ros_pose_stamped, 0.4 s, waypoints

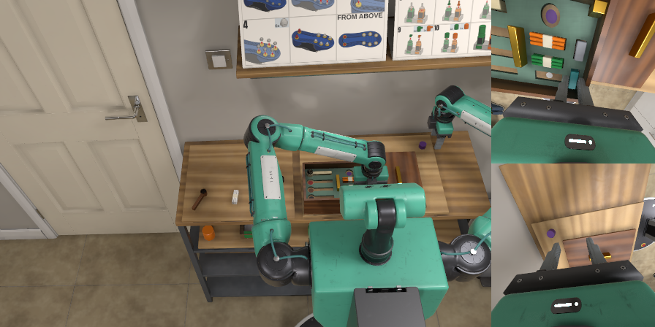R 634 -332 156, 0 0 -100, -100 2 0, 53. L 459 -70 103, 0 0 -100, -2 -100 0, 19. Base. Camera -534 214 1637, 59 8 -80, 1 -100 -9
right_pose: {position: {x: 0.6335, y: -0.3319, z: 0.1559}, orientation: {x: 0.701, y: -0.714, z: -0.002, w: 0.000}}
right_gripper: {position: 0.0529}
left_pose: {position: {x: 0.4594, y: -0.0699, z: 0.1027}, orientation: {x: -1.000, y: 0.010, z: 0.001, w: 0.001}}
left_gripper: {position: 0.0189}
base: {forward: 0.0000, left: 0.0000, turn_left: 0.000}

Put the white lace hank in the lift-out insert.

right_pose: {position: {x: 0.6333, y: -0.3320, z: 0.1560}, orientation: {x: 0.701, y: -0.714, z: -0.002, w: 0.001}}
left_pose: {position: {x: 0.4607, y: -0.0561, z: 0.1387}, orientation: {x: -1.000, y: 0.012, z: 0.001, w: 0.001}}
base: {forward: 0.0000, left: 0.0001, turn_left: 0.000}
